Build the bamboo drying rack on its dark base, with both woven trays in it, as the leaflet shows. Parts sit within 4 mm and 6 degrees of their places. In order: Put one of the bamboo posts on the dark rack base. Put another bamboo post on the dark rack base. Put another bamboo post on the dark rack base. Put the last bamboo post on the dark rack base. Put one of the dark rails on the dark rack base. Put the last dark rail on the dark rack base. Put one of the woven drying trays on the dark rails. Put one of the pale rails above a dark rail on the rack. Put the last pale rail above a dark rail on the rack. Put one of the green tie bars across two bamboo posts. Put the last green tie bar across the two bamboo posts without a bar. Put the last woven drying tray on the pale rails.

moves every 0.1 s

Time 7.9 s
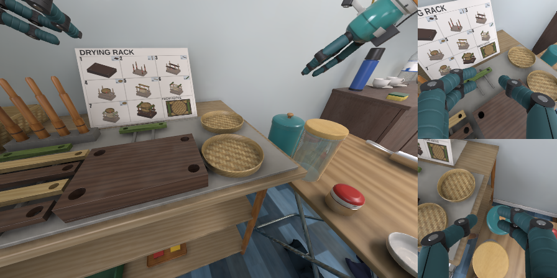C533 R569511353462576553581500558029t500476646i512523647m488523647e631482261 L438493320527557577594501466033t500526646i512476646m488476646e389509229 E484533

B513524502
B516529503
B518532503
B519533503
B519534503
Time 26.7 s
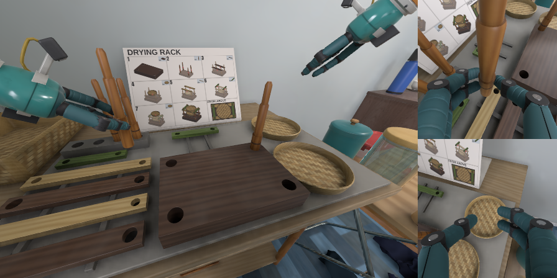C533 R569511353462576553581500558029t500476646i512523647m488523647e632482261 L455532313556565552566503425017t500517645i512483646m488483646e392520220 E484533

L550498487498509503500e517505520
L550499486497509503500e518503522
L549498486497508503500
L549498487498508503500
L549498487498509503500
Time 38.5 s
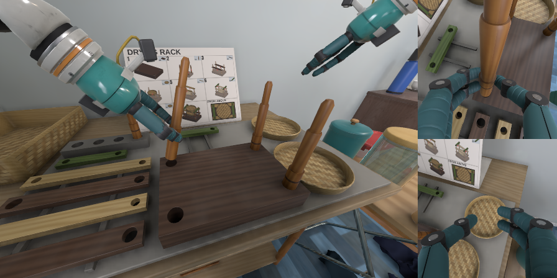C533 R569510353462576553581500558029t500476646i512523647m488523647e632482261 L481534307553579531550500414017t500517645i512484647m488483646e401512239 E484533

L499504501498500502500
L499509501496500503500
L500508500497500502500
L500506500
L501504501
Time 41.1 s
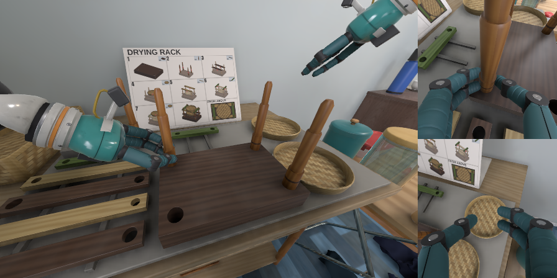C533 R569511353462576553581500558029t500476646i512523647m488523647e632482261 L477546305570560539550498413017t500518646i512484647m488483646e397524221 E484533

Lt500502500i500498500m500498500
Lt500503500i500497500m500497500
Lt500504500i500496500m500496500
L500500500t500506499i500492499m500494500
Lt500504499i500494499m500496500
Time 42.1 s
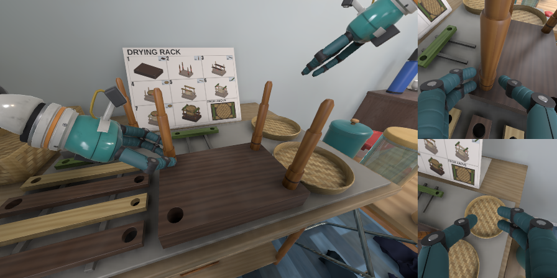C533 R569511353462576553581500558029t500476646i512523647m488523647e632482261 L475546304570560539550498413033t500525646i512475647m488476646e396524219 E484533

L468492498500495500500e486495485
L462494509501491500500e489496486
L460497520501488499500
L460499528501486499500
L460501530501485499500
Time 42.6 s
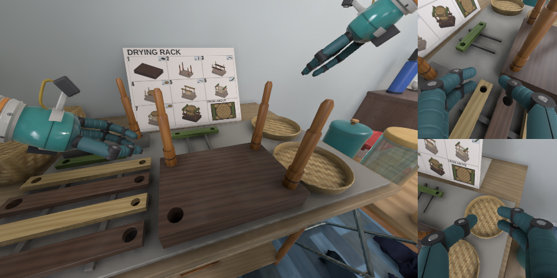C533 R569511353462576553581500558029t500476646i512523647m488523647e632482261 L455543311562559551564498424033t500525646i512475647m488476646e390521214 E484533

L461500531502485500500
L466502532502485500500
L473504533501487500500
L489506528501492500500
L502507521501496500500
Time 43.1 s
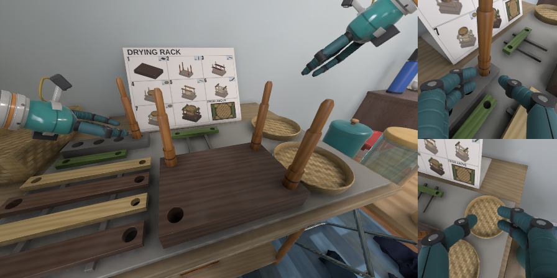C533 R569510353462576553581500558029t500476646i512523647m488523647e632482261 L439545329549557566581499441033t500525646i512475647m488476646e392520219 E484533

L505506511
hold
hold
hold
L504501506
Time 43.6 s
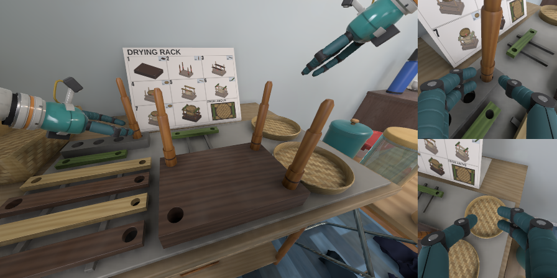C533 R569510353462576553581500558029t500476646i512523647m488523647e632482261 L440546331548557567581499442033t500525646i512475647m488476646e394521221 E484533

L508503511
L510504512
L508503511
L505502506
hold
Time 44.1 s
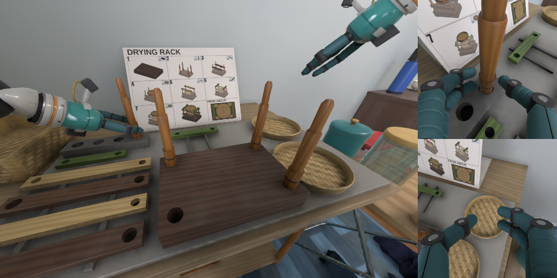C533 R569511353462576553581500558029t500476646i512523647m488523647e632482261 L444548337548557567581499442033t500525646i512475647m488476646e398521226 E484533

L500500500
hold
Lt500496500i500504500m500504500
Lt500495500i500505500
Lt500495500i500505500m500504500
Lt500495500i500505500m500504500
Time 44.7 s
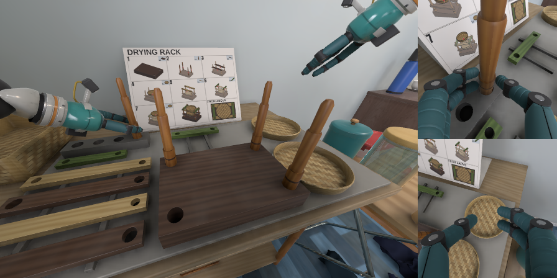C533 R569510353462576553581500558029t500476646i512523647m488523647e632482261 L444548337548557567581499442023t500520645i512480647m488480646e398521226 E484533

Lt500495500i500505500m500504500
Lt500495500i500505500m500504500
Lt500497499i500502499m500501499
Lt500491496i500506497m500506498
L500498500t500486493i500511495m500510496
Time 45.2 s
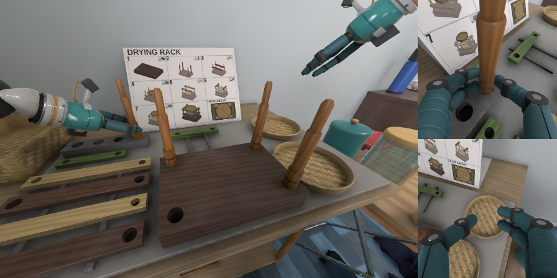C533 R569511353462576553581500558029t500476646i512523647m488523647e632482261 L444548337548557567581499442019t500518646i512482647m488481646e398521226 E484533

L500488500t500484493i500512495m500512496e499499501
L499475499i500512496e496495502
L495469492m500512496
L493469482500501500500
L504479470498505502500i500512496
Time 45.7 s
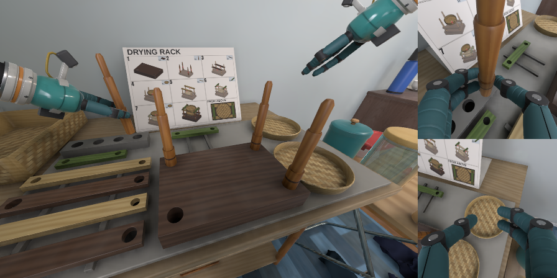C533 R569510353462576553581500558029t500476646i512523647m488523647e632482261 L443534331549557566581500441017t500516645i512483646m488482646e393518224 E484533

L520490462496510504500
L530496460496513505500
L533498460496513506500
L533498460496513506500
L533498460496514505500e499498501
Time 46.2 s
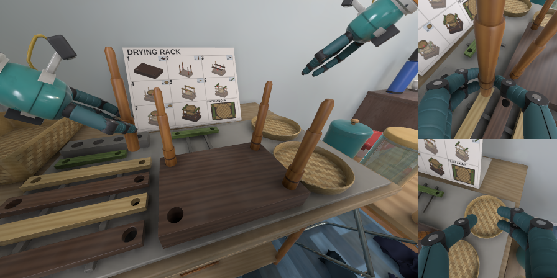C533 R569510353462576553581500558029t500476646i512523647m488523647e632482261 L460532308556567549564503424017t500517645i512483646m488482646e388515220 E484533

L534498460495514505500e502499504
L534498460495513505500
L534497461496513505500
L534498461496513505500
L533498462496513506500
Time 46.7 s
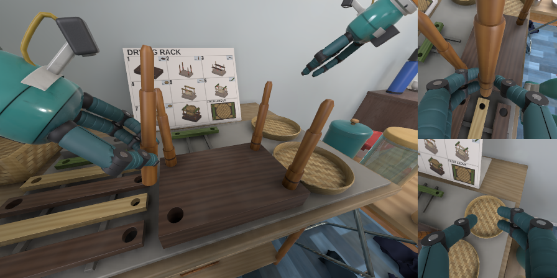C533 R569511353462576553581500558029t500476646i512523647m488523647e632482261 L477532288558575531546502411017t500516645i512483646m488482646e390514224 E484533

L532500465496512505500
L527506479497508503500
L521510493498504501500
L511507499
L503503500
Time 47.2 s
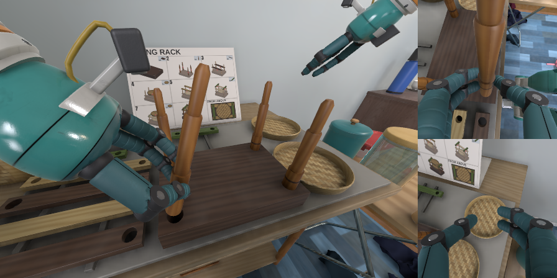C533 R569511353462576553581500558029t500476646i512523647m488523647e632482261 L489534277557579520534500406017t500517645i512483646m488482646e396515231 E484533

L500500500500500500500
L500500500
L500501500500500501500
L500505500499500503500
L501508500499500504500
L502507501499500503500
